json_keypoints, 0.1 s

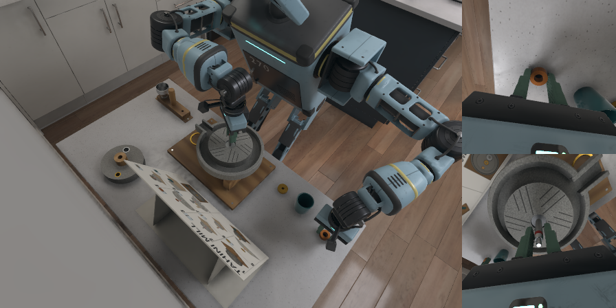R 421 94 189, 0 0 -100, -48 -88 0, 21. L 394 497 17, -2 0 -100, 0 -100 0, 31. Base. Camera 836 445 864, -44 -37 -82, -69 73 4
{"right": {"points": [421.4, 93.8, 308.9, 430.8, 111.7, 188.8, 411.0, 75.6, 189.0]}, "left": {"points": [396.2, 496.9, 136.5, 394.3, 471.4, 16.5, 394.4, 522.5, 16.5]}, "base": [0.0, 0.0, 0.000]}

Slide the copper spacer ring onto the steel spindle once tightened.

{"right": {"points": [421.7, 93.9, 309.2, 420.9, 114.1, 189.1, 421.5, 73.0, 189.3]}, "left": {"points": [396.9, 495.2, 153.4, 394.9, 473.5, 33.4, 395.0, 517.0, 33.4]}, "base": [-0.1, 0.1, 0.000]}
